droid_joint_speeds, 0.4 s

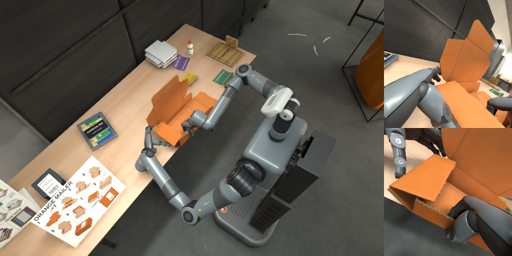R joints 71 40 -84 116 51 -84 107, 487 21 922, -24 7 -97, 95 -20 -25, 0, tips 10 40 122, 24 52 123, 6 56 123, -14 58 121. L joints 21 41 -13 92 105 -55 3, 602 136 973, -20 -87 -45, -94 30 -15, 96, tips 17 30 113, 31 -126 110, 6 -123 114, -20 -122 111. Torso joints 688. Base. Camera 10 598 2237, 32 -40 -86, -82 -57 -4

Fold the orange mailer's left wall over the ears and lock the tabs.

[0.00, 0.00, 0.00, 0.00, 0.00, 0.00, 0.00, 1.00, 0.000, 0.000, 0.000, 0.000, 0.000, 0.000, 0.000, 0.000, 0.000, 0.000, 0.000, 0.000, -0.25, 0.26, -0.30, 0.64, -0.77, 0.81, 1.27, 0.00, 0.000, -0.035, 0.016, 0.000, 0.017, 0.010, 0.000, 0.007, 0.003, 0.000, 0.000, 0.000, -0.001, 0.000, 0.000, 0.000]
